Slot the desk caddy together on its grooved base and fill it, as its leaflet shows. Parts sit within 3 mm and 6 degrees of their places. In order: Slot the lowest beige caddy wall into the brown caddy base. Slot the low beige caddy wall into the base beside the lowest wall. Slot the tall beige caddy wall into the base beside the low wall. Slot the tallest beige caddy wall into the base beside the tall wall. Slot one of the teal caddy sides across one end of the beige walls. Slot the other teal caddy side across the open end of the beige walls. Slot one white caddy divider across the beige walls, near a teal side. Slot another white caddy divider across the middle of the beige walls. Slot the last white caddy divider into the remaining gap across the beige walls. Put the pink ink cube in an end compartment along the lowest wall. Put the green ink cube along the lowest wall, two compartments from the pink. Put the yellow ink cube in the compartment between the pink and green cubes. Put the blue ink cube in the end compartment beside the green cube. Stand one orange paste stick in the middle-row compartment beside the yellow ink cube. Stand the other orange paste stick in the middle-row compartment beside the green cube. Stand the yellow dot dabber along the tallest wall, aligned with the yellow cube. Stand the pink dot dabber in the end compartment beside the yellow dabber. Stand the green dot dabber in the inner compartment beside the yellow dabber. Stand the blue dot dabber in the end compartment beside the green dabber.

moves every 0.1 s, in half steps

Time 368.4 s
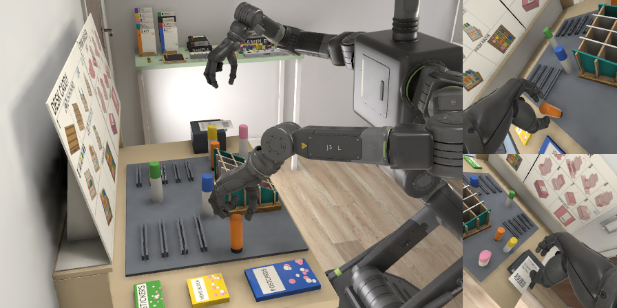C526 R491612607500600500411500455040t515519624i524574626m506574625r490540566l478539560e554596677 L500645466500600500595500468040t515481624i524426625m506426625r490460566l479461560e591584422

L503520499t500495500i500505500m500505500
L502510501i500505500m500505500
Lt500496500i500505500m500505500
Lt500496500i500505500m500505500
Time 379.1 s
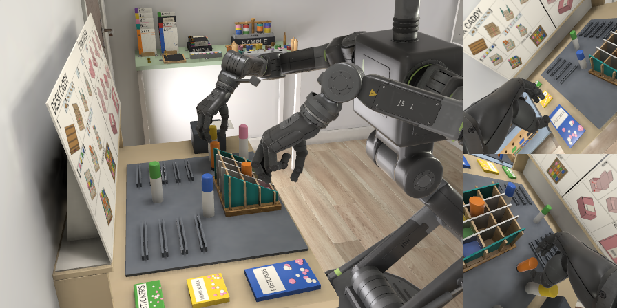C526 R484641567500600500425500434040t515519624i524574626m506574625r490540566l478539560e533613653 L522612450500600500600500494036t515479625i524428625m507428626r490460566l478461559e617581417

R500522500
R502530501
R501526503t500502500i500497500m500498500
R501520503t500504500i500495500m500495500
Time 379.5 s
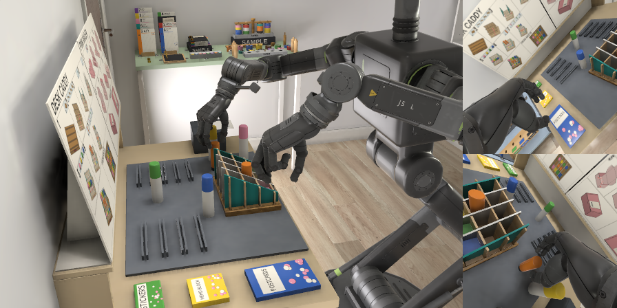C526 R484647567500600500425500434038t515520624i524573626m506573625r490540566l478539560e534615653 L522612450500600500600500494036t515479625i524428625m507428626r490460566l478461559e617581417

R501510503t500504500i500495500
Rt500504500i500494500m500495500
Rt500504500i500494500m500495500
Ri500494500m500495500
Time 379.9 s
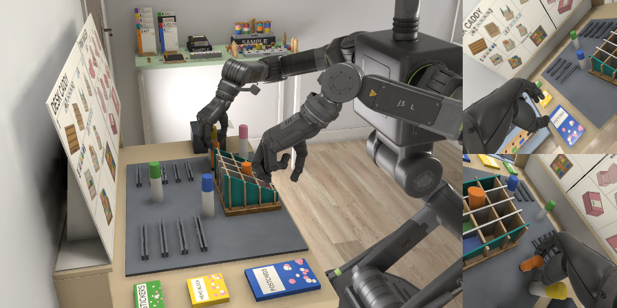C526 R484647567500600500425500434026t515525624i524565626m506566625r490540566l478539560e535615653 L522612450500600500600500494036t515479625i524428625m507428626r490460566l478461559e617581417

Rt500504500i500494500m500495500
Rt500501500i500496500m500495500
Ri500498499m500499500
Rt500509498i499495498m500497498r500500499l501500499
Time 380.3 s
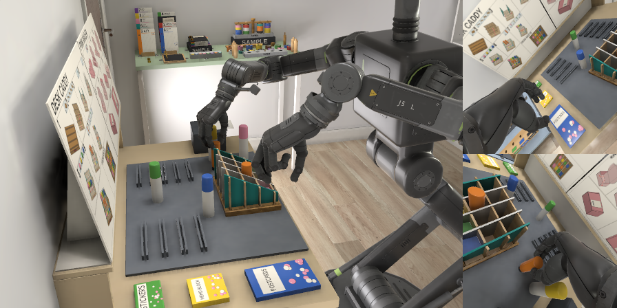C526 R484647567500600500425500434023t515524625i524562626m506563625r490540566l478539560e535615653 L522612450500600500600500494036t515479625i524428625m507428626r490460566l478461559e617581417

Rt501519495i498492497m499494497r500500497l501500497
Rt502524493i498489497m499491496
Ri498489496r500500497l501500497
Rt503522493i498487496m500489496r500500497
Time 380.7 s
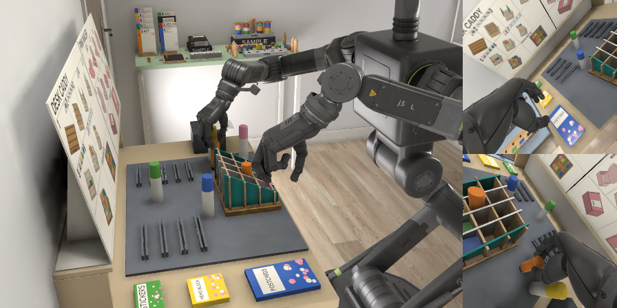C526 R484647567500600500425500434020t515527624i524562625m506563625r490540562l479539556e535615653 L522612450500600500600500494036t515479625i524428625m507428626r490460566l478461559e617581417

Rl500500498
R502496501r500500497l500500498
R502488501
R500474500r500501497l500501498
